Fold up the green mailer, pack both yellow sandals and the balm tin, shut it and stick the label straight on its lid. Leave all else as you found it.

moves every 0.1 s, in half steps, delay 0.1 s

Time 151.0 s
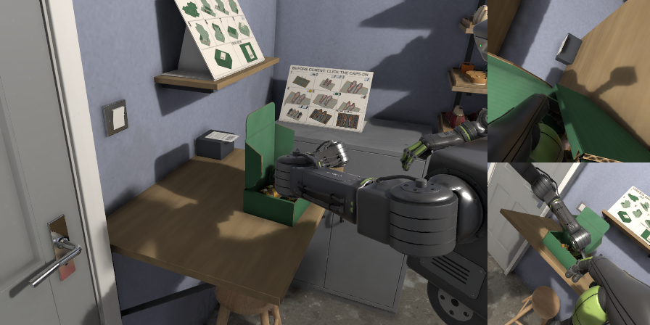C524 R629612499466594503406466508072t515503624i524590626m506590625r490540566l478539559e733569464 L529639520451587490564528429031t509480624i523433626m506435626r490457556l478458551e530590442

Lt506481496i499510497m499510496
Lt507480496i499511497m499511496
L499498497500500500500
hold
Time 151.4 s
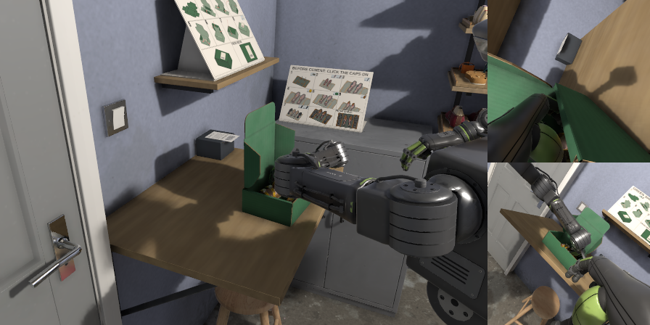C524 R628612499466594503406466508072t515503624i524590626m506590625r490540566l478539559e733570464 L528639520451587490564528429030t509480624i524434626m507435626r490457556l478458551e530590442

hold
hold
L499498497500500500500
Lt507480496i498510497
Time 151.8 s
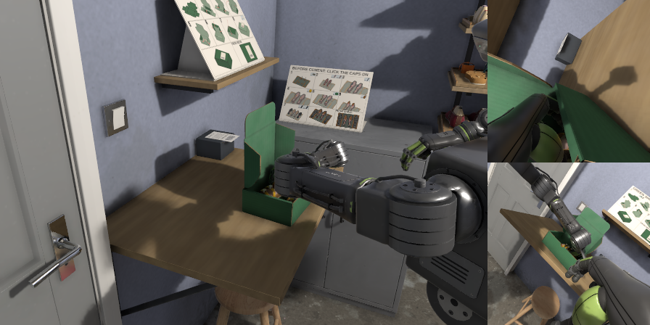C524 R628612499466594503406466508072t515503624i524590626m506590625r490540566l478539559e733569464 L528639520451587489564527429030t510480624i524434626m507435625r490457556l478458551e530590442

hold
hold
Lm499510496
Lt503490499i499505499m500505499
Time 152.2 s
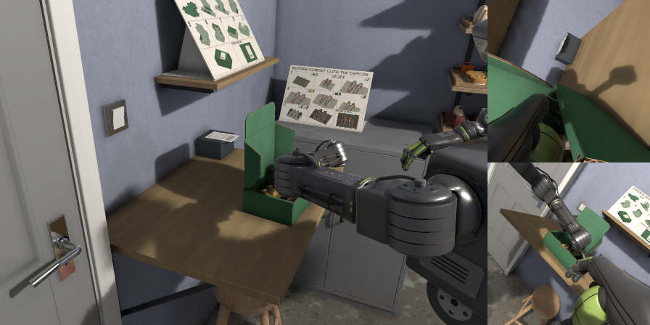C524 R628612499466594503406466508072t515503624i524590626m506590625r490540566l478539559e733569463 L528638520451587489564527428030t510480624i524434626m507436625r490457556l478458551e530590442

Lt499500500i500499500m500499500
Lt500502500i500498500m500498500
Lt500504500i500496500m500496500
Lt502508500i500490499m500488499r500501502l500501502
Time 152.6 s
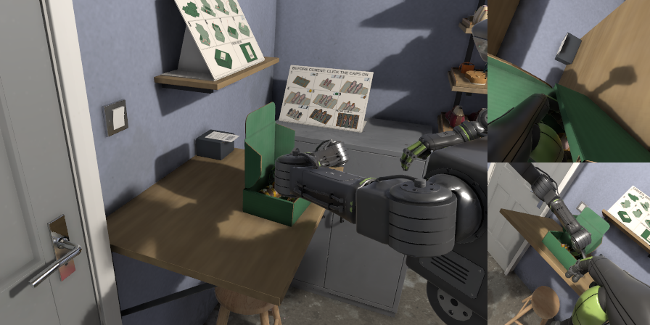C524 R628612499466594503406466508072t515503624i524590626m506590625r490540566l478539559e733569463 L528638521451587489564527429034t510481624i524431626m507433626r490457556l478458551e530590442

Lt504508500i500489499m500487499r500501504l501502503
Lt506509500i500493499m500492499r500503505l501502506
Lt507508501i500499500m500494500r500501506l500501503
L500478493503500499500t508508501m499494501r500500504
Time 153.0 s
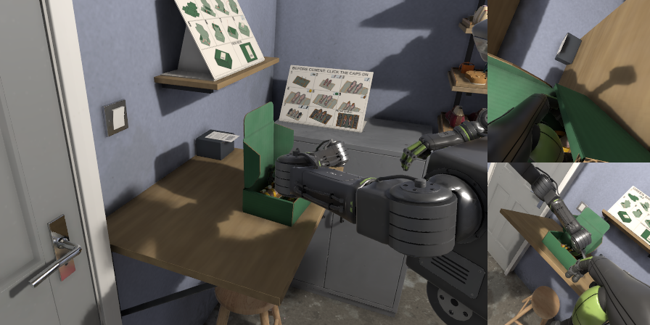C524 R629612499466594503406466508072t515503624i524590626m506590625r490540566l478539559e733569463 L529638520451587489564527428045t511484623i524421625m507426624r490460561l479460555e530590442

L504444486t508508501r500500504l500500502
L504416482t503500500i500499500m499498500r500500503l501501504
L507406481t499490500i500502500m500504500r500500502l501501503
L505428465501508498500t498480498i499506499m500509498r500500498l501500500e466462484
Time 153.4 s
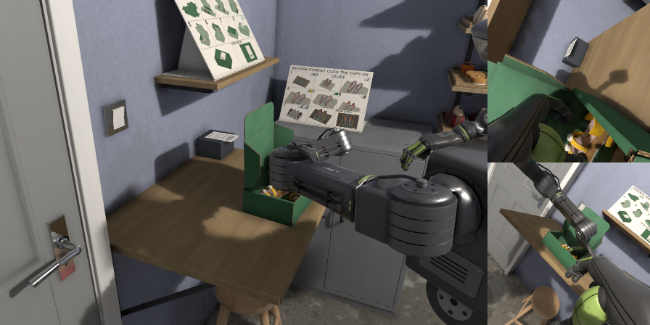C524 R628612499466594503406466508072t515503624i524590626m506590625r490540566l478539559e733569463 L530626518452587490564528429053t518490624i524422625m506421625r490460565l479461558e527586441

L498462442502522492500t497495500i500501500m501501500r500500501l500500501e429478452
L489484425505532489500r500500501l500500501e413492432
L487488422505534489500m500496501
L490492421503534488500
